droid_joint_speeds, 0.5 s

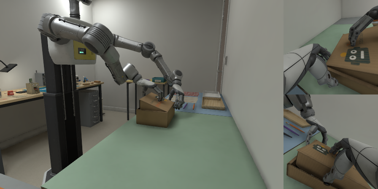R joints 74 31 -109 109 11 -73 128, 598 28 117, 19 14 -97, 98 1 19, 82, tips 10 0 134, 25 96 136, 7 99 135, -11 96 131. L joints 73 38 -120 57 10 34 105, 699 120 69, -31 -29 -91, -68 73 0, 79, tips 11 -3 134, 25 -99 136, 7 -99 135, -11 -99 131. Torso joints 809. Base. Camera 890 -942 344, -35 92 -19, 93 36 0

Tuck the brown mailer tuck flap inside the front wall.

[0.13, 0.07, 0.10, 0.08, 0.66, 0.26, -0.23, 0.41, 0.000, 0.019, -0.001, 0.000, -0.009, 0.000, -0.001, -0.003, -0.001, 0.001, 0.004, -0.001, 0.00, 0.00, 0.00, 0.00, 0.00, 0.00, 0.00, 0.25, 0.000, 0.000, 0.000, -0.002, -0.004, -0.002, 0.000, 0.000, 0.000, 0.000, 0.000, 0.000, -0.002, 0.000, 0.000, 0.000]
